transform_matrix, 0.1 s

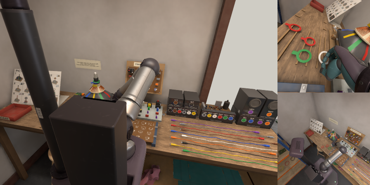R 509 254 29, -13 7 -99, 26 97 3, 0, tips 18 37 107, 19 53 107, 7 45 63, -10 43 56, -22 42 51. Base. Camera -335 -149 708, 87 16 -46, 20 -98 3
matrix: -0.958 0.257 -0.129 0.509 0.250 0.966 0.065 0.254 0.141 0.030 -0.990 0.029; gripper: 0.000; thumb: 0.018 0.037 0.107; index: 0.019 0.053 0.107; middle: 0.007 0.045 0.063; ring: -0.010 0.043 0.056; little: -0.022 0.042 0.051
base: 0.000 0.000 0.000

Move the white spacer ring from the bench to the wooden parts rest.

matrix: -0.954 0.257 -0.152 0.508 0.259 0.966 0.008 0.254 0.149 -0.032 -0.988 0.027; thumb: 0.019 0.043 0.104; index: 0.019 0.050 0.106; middle: 0.007 0.045 0.064; ring: -0.011 0.043 0.056; little: -0.021 0.042 0.051
